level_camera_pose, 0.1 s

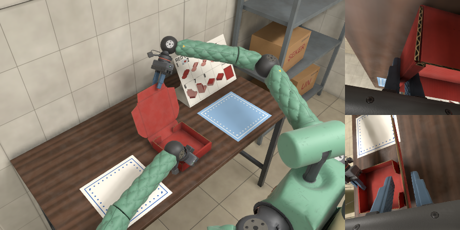R -83 951 1256, -30 75 -58, -67 27 69, 30. L 100 1182 982, 46 77 44, -69 0 72, 9. Base. Camera 1214, 0 68 74, 100 0 0
R479738564470575442433527569030 L525796495546577544431500572009 B500500500

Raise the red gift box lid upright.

R479739563468573440433527569030 L525796496547576544431501572000
